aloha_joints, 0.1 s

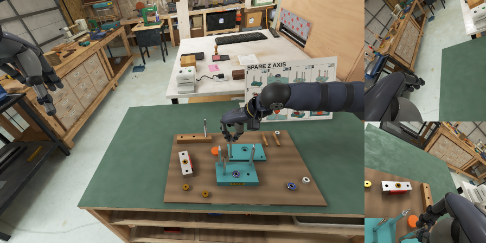R joints 42 53 -60 109 45 -54 26, 522 -197 183, 1 -1 -100, 88 47 0, 1, tips 15 37 124, 24 52 126, 6 53 125, -10 42 57, -22 41 52. L joints 85 45 -56 102 63 -97 46, 584 222 497, 0 0 -100, -100 0 0, 96, tips 15 12 123, 21 -106 124, 4 -106 125, -13 -107 122, -28 -104 102. Torso joints 906. Base. Camera 188 97 646, 72 -26 -64, -44 -89 -13
[1.479, 0.790, -0.978, 1.778, 1.091, -1.685, 0.808, 1.00, 0.015, 0.012, 0.123, 0.021, -0.106, 0.124, 0.004, -0.106, 0.125, -0.013, -0.107, 0.122, -0.028, -0.104, 0.102, 0.726, 0.931, -1.041, 1.909, 0.792, -0.951, 0.453, 0.01, 0.015, 0.037, 0.124, 0.024, 0.052, 0.126, 0.006, 0.053, 0.125, -0.010, 0.042, 0.057, -0.022, 0.041, 0.052, 0.906, 0.000, 0.000, 0.000]

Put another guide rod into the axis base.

[1.478, 0.790, -0.978, 1.777, 1.090, -1.684, 0.807, 1.00, 0.015, 0.012, 0.123, 0.021, -0.106, 0.124, 0.004, -0.106, 0.125, -0.013, -0.107, 0.122, -0.028, -0.104, 0.102, 0.654, 1.062, -1.034, 2.045, 0.821, -0.892, 0.436, 0.00, 0.015, 0.044, 0.122, 0.023, 0.049, 0.124, 0.006, 0.050, 0.124, -0.010, 0.041, 0.058, -0.022, 0.041, 0.052, 0.906, 0.000, 0.000, 0.000]
